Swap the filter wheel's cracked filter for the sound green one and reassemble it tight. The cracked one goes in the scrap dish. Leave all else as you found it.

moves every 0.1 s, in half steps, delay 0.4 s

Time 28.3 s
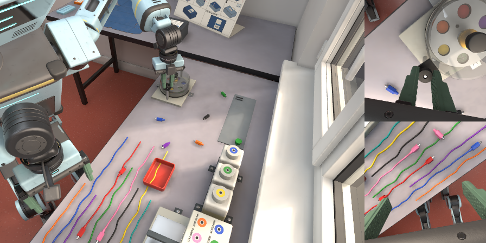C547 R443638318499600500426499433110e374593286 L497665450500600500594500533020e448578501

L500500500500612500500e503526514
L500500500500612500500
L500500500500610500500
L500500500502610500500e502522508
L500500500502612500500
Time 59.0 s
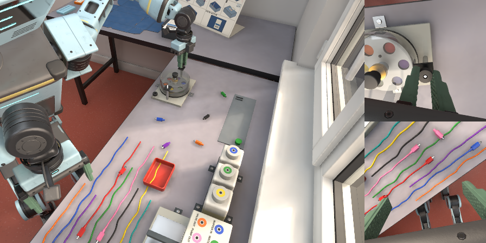C547 R443638318499600500426499433110e374593286 L512664489500600500563500577018e441587508

L500500500500610500500
L500500500500610500500
L500500500500610500500e497524510
L500500500500612498500
L500500500500610500500
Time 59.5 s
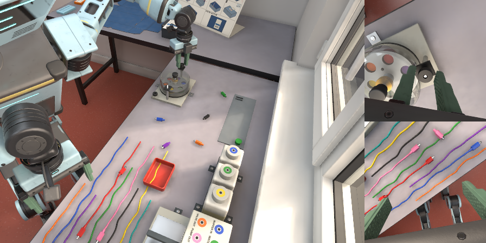C547 R443639318499600500426499433110e374593286 L512664489500600500594500533029e441591510

L500500500500610500500e500520506
L500500500500610500500
L500502500500612500500
L500502500500610500500e502520504
L500500500500610500500
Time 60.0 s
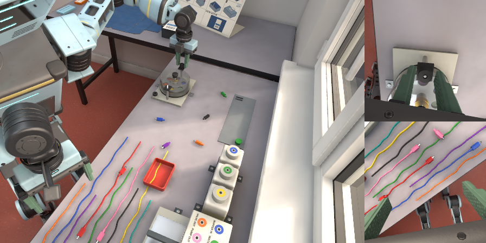C547 R443638318499600500426500433110e374593286 L512664489500600500576500435029e440597512

L500498500500612500500e500518504
L500500500500612500500
L500500500500612498500
L500500500500610500500e498516504
L500500500500610500500
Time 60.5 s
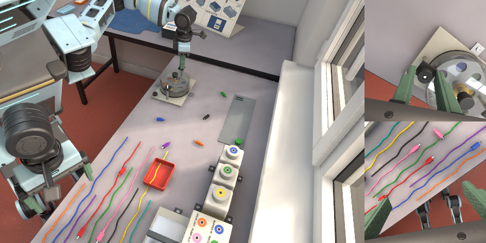C547 R443638318499600500426499433110e374593286 L512664489500600500482500402029e440602513

L502500500500612500500
L500500500500612500500e500514502
L500500500500594500471
L500500500500518500500
L500500500500436500500e498494500
